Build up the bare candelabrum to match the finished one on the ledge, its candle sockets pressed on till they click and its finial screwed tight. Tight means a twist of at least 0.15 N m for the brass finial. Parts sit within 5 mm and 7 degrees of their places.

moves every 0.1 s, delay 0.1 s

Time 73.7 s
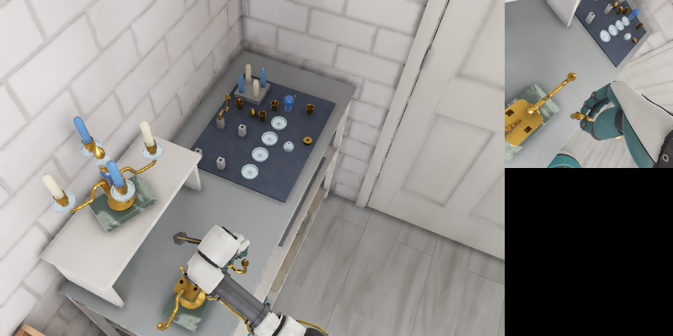C554 R477774367496596474525526593005t515537624i524558625m506557625r490543556l478542551e529745302

R463477469508515498500
R468491476507512499500
R476507484505508499500
R488514493
R496512497501501500500
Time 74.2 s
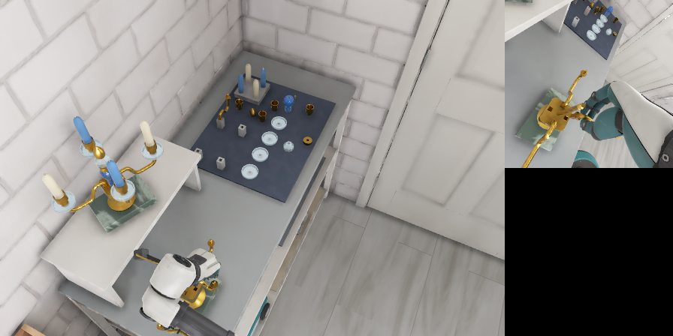C554 R461769356494599486545515588005t515537624i524558625m506557625r490543556l478542551e514736291

R501506499
hold
hold
hold
hold
R500501498499500501500
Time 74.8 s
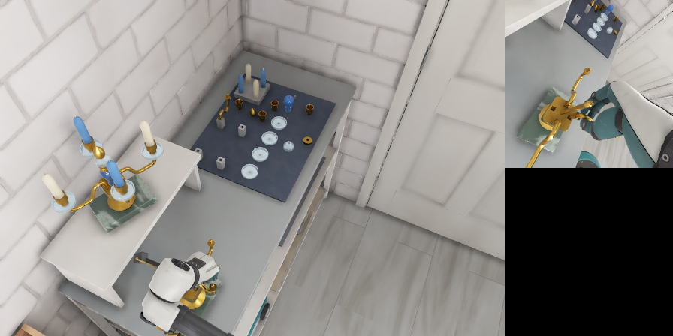C554 R460773355494599487546515588005t515537624i524558625m506557625r490543556l478542551e514736290

R500503498498500501500
R500503498498501501500
R500501499
R501500499
R501500498
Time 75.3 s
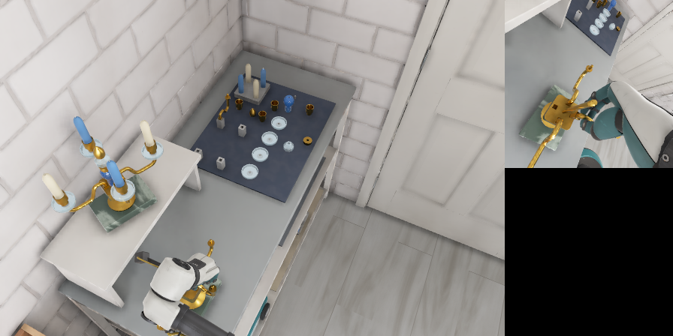C554 R460775355492598484547517587005t515537624i524558625m506557625r490543556l478542551e514736290

R501500498
hold
R500500499
hold
R500499498
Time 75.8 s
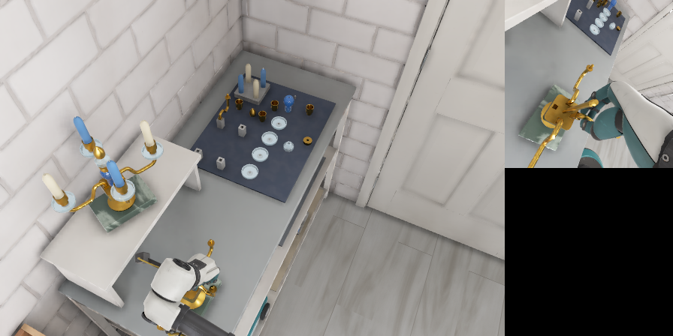C554 R460776355492598484547517587005t515537624i524558625m506557625r490543556l478542551e514737290

R501499498
hold
R501499499
R500500499
hold
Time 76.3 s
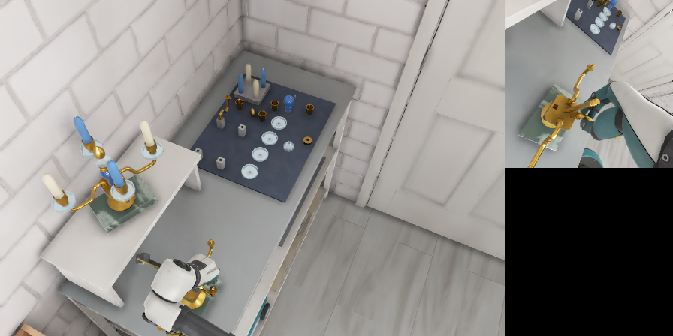C554 R460776355492598484547517587005t515537624i524558625m506557625r490543556l478542551e514737290

hold
hold
R501499498
R501501499499500501500
R501503499
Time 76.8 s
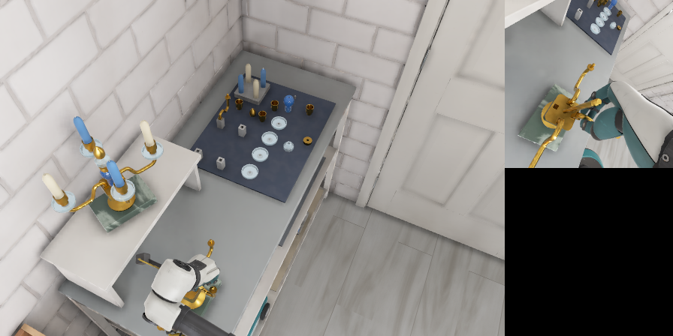C554 R460777355492598484547518587005t515537624i524558625m506557625r490543556l478542551e514737290

R501504499499500500500
R501504498
R500503499
R500503499
R500503499
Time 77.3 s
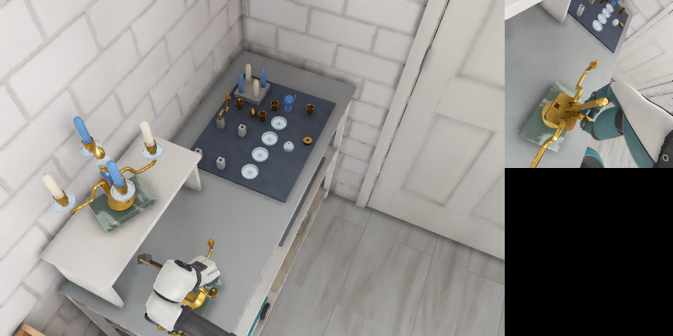C554 R460780355492598483546519587005t515537624i524558625m506557625r490543556l478542551e515737291

R501503498
R501503498
R501502498
hold
hold
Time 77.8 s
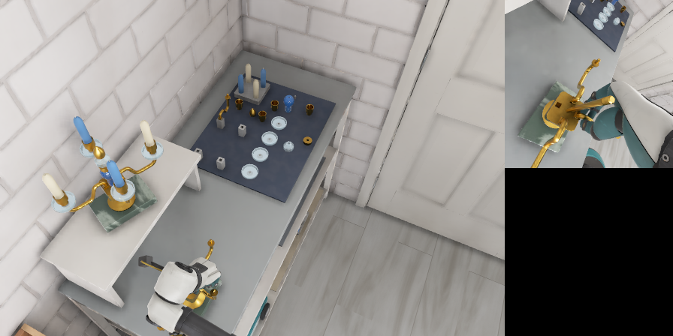C554 R460782355492598483546519587005t515537624i524557625m506557625r490543556l478542551e515738291

Rt500514495i498492497m500493497
Rt500505499i499497499m500497499
Rt500499500i500501500m500501500
Rt500497500i500503500m500503500
Rt500495500i500505500m500505500
Rt500492499i500508500m500508499r500498504l500499501
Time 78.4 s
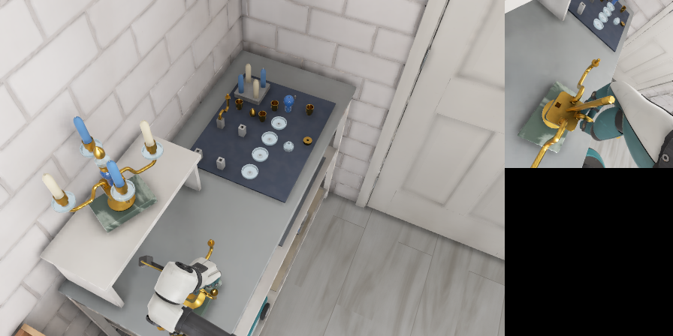C554 R460783355492598483546519586009t515535625i524559625m506559626r490543556l478542551e515738291

R500498499t501494500i500505501m500505500l501498505
Ri500502500r500498507l500499504
Rr500500504l500499503
Rr500500502l500500502
R500496499t500501500r500500502
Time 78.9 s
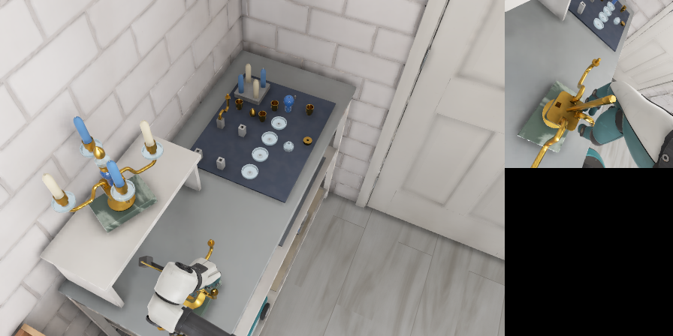C554 R460783355492598483546519586022t515528624i524565625m506566626r490541562l478540556e515738291

R500490499r500500502l500500502
R502483499r500500502
R509478502499497501500r500500502l500500502
R517478507498494501500l501500501
R525491518496489502500r500499501
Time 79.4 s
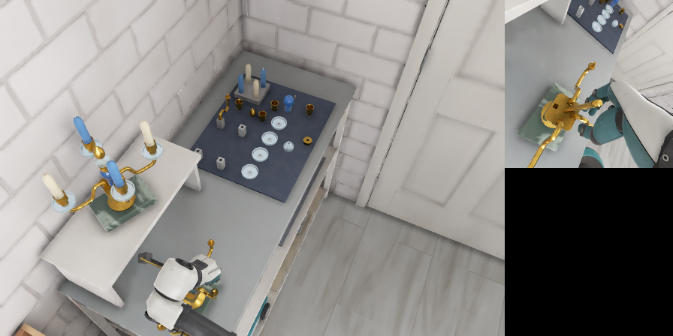C554 R461777356492598482545520587021t515528624i524565625m506565626r490541565l478540558e516738291

R531506527496484502500r500499501l501499501
R533516533497481503500
R532518534498481503500
R533518534499481503500
R533517533501481504500
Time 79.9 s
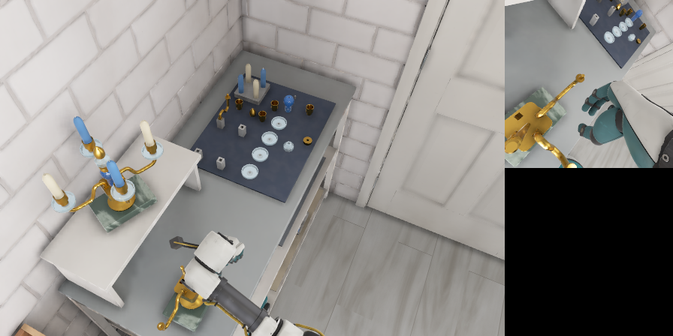C554 R477781370494596474518526595021t515529624i524565625m506565626r490540566l479539560e530745302

R534515533502482504500
R535513533503482504500
R536510534505483504500
R536507532506484504500
R530503526506487504500
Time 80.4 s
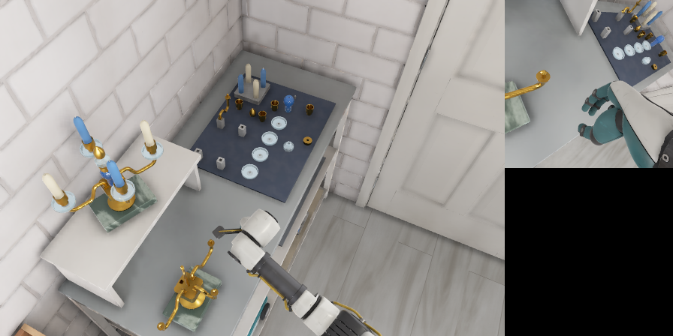C554 R495789389496597476484523596021t515529624i524565625m506565626r490540566l479539560e550749313

R523500519505490503500
R513499509
R504498502
hold
hold
